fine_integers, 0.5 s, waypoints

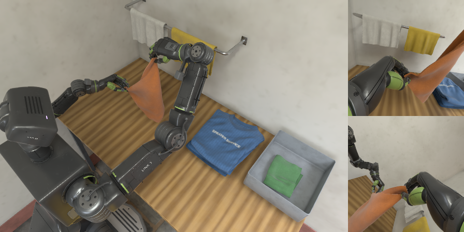R 539 -13 1352, 11 59 -80, -29 79 54, 0, tips 19 44 122, 21 60 126, 4 55 124, -12 53 121, -27 55 109. L 501 178 1102, 44 -73 -53, -90 -29 -34, 0, tips 16 -42 123, 21 -58 125, 4 -56 124, -12 -52 122, -27 -54 109. Base. Camera 4 -577 1924, 48 43 -76, 66 -75 0
53924,-1328,135178,-3588,27875,8908,0,1910,4426,12233,2098,5990,12566,395,5534,12388,-1229,5318,12143,-2717,5535,10943,50117,17777,110213,18897,-16542,13278,43,1642,-4201,12294,2062,-5840,12549,394,-5648,12445,-1204,-5226,12178,-2718,-5424,10941,0,0,0

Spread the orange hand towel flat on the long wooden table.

53986,-4707,129797,-6165,27439,6701,0,1693,5784,11658,1999,4680,12162,385,5227,12286,-1229,5218,12143,-2724,5356,10942,52311,20992,111340,20238,-19597,11733,53,1714,-5697,11681,2015,-4659,12128,427,-5311,12324,-1206,-5304,12179,-2714,-5419,10942,-10,-9,0
